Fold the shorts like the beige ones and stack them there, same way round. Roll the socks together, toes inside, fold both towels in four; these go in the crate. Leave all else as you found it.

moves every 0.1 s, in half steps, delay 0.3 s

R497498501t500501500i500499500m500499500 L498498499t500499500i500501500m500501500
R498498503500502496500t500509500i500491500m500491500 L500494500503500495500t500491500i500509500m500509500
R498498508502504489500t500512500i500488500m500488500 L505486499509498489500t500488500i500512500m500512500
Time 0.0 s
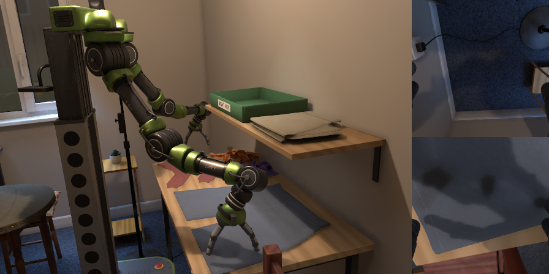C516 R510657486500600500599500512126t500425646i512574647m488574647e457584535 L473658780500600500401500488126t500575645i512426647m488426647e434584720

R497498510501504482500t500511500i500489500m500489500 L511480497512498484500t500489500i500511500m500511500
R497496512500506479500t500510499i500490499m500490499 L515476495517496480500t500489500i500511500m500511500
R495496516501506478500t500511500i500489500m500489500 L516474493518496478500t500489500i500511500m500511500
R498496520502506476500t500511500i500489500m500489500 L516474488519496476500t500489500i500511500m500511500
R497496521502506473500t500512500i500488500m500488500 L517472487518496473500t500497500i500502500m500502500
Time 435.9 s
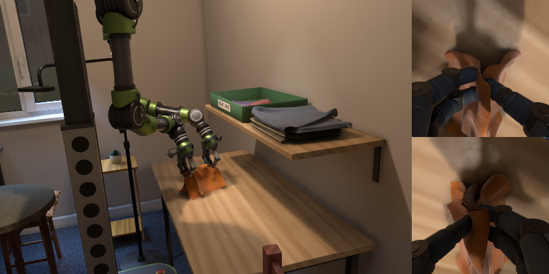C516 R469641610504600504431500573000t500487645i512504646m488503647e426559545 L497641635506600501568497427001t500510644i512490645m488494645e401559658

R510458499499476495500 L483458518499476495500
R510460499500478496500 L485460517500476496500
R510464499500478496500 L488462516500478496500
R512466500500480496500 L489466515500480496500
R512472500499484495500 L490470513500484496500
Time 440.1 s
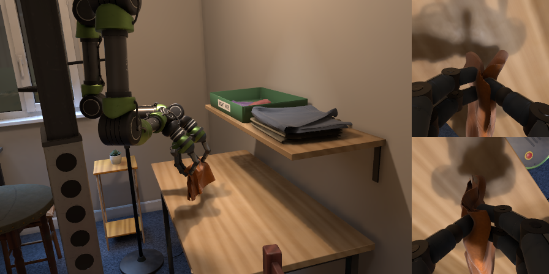C516 R472625574508600506406506534000t500487645i512504646m488503647e433557494 L485626609511599505594491466001t500509644i512490645m488494645e377558610

hold
hold
hold
hold
hold
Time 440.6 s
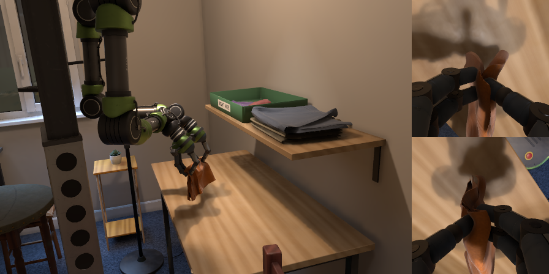C516 R473625574508600506406506534000t500487645i512504646m488503647e433557494 L485626609511599505594491466001t500509644i512490645m488494645e377558610

hold
hold
hold
hold
hold
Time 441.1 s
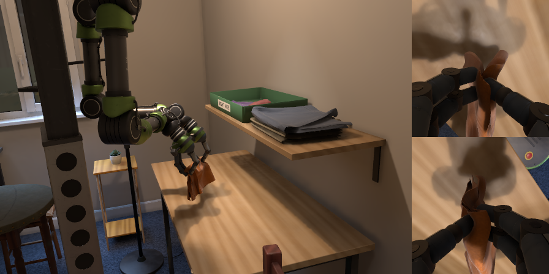C516 R473625574508600506406506534000t500488645i512504646m488503647e433557494 L485626609511599505594491466001t500509644i512490645m488494645e377558610

hold
R502486508500496496500 L498484511500496496500
R509470517501492491500 L498470520500494493500
R514458524500490488500 L500458528500492488500
R516454528498488487500 L500454532500490488500
R515452530499488486500 L500452535501488487500
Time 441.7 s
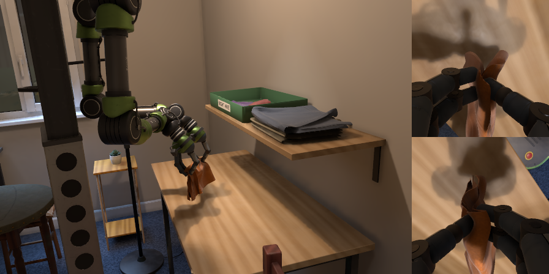C516 R473625574508599506406506533000t500487645i512504646m488503647e433557494 L485625609511599505594491467001t500509644i512490645m488494645e377558610

R516448532499486486500 L498450538501488487500
R517446535500486484500 L498448538502488485500
R517444538500484484500 L497444540502488485500
R516444540501484482500 L496444542500488484500
R517442542499484481500 L497442545500486484500
